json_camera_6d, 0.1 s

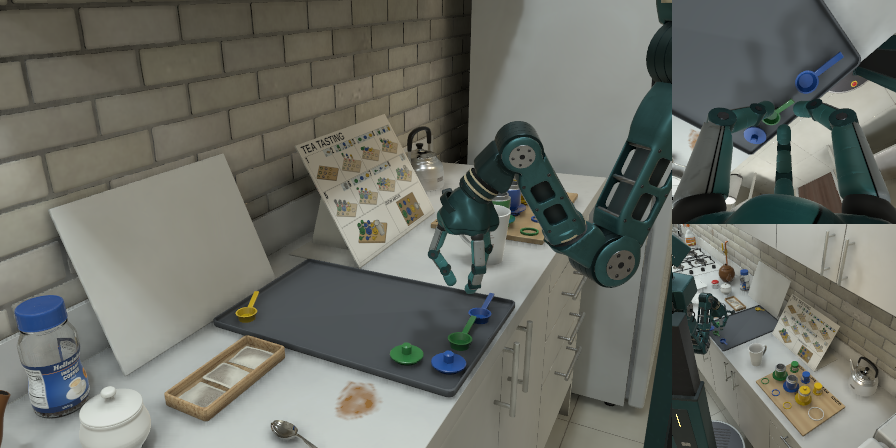R 219 93 1013, 3 94 35, 94 9 -32, 27, tips 0 -22 153, 19 11 152, -19 11 153. Base. Camera 539, -5 -94 -34
{"arm": {"position": [0.219, 0.093, 1.013], "rotation": [0.333, -0.337, 0.881, 0.942, 0.086, -0.324], "gripper": 0.027, "thumb": [0.000, -0.022, 0.153], "index": [0.019, 0.011, 0.152], "middle": [-0.019, 0.011, 0.153]}, "base": [0.000, 0.000, 0.000]}

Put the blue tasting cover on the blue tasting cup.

{"arm": {"position": [0.200, 0.124, 0.969], "rotation": [0.218, -0.338, 0.916, 0.975, 0.034, -0.220], "gripper": 0.027, "thumb": [0.000, -0.022, 0.153], "index": [0.019, 0.011, 0.152], "middle": [-0.019, 0.011, 0.153]}, "base": [0.000, 0.000, 0.000]}
